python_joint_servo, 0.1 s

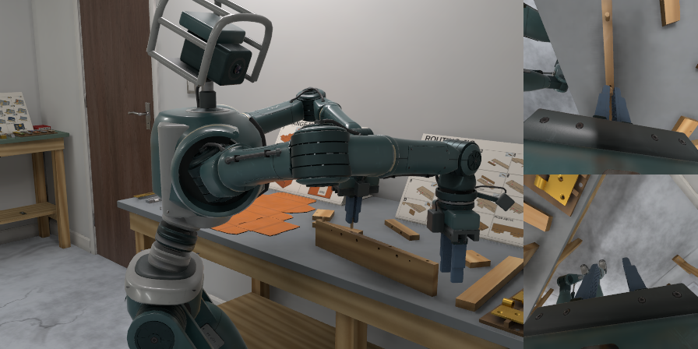R joints 120 60 -123 96 -76 83 -148, 470 -352 148, 0 -1 -100, -2 -100 1, 41. L joints 106 28 -107 110 -79 86 3, 392 107 115, -3 15 -99, 97 24 0, 6. Torso joints 357. Base. Camera 58 -1318 542, 7 98 -21, 100 -7 -1
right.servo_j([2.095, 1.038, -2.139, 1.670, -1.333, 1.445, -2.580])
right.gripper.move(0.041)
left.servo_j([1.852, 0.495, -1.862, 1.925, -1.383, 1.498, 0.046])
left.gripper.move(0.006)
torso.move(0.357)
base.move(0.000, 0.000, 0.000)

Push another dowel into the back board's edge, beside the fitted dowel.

left.servo_j([1.840, 0.494, -1.871, 1.927, -1.398, 1.486, 0.049])
left.gripper.move(0.000)
